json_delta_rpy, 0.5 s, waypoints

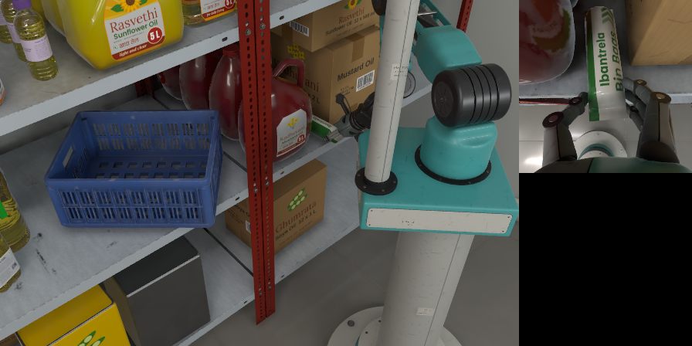R 375 247 32, 46 49 -74, 73 -68 1, 45, tips 0 -29 122, 19 27 123, 0 31 124, -19 25 123. Camera -923 314 996, 75 9 -65, 10 -99 -3

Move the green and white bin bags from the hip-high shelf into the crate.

{"arm": {"position": {"x": -23.0, "y": -24.4, "z": 0.0}, "rotation": {"roll": 0.2, "pitch": 0.1, "yaw": 0.1}, "grip": 0.29, "thumb": {"thumb_x": 0.0, "thumb_y": 11.2, "thumb_z": -2.1}, "index": {"index_x": 0.0, "index_y": -5.5, "index_z": -0.9}, "middle": {"middle_x": 0.0, "middle_y": -11.3, "middle_z": -2.1}, "ring": {"ring_x": 0.0, "ring_y": -2.3, "ring_z": -0.2}}}
